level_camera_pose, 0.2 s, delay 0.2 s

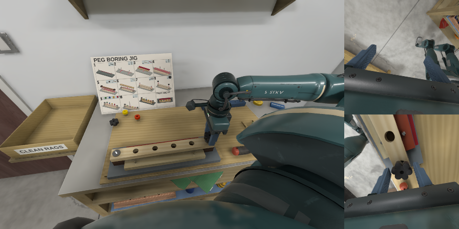R 141 390 315, 0 100 0, -4 0 100, 52. L -558 210 -189, 0 100 0, 81 0 59, 110. Base. Head -36 42. Camera 498, 0 67 74, 100 0 0
R535598329500600500496500600052 L361552203500600500581500559110 B500500500 E500500

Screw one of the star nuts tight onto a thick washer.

R535598329500600500440500580052
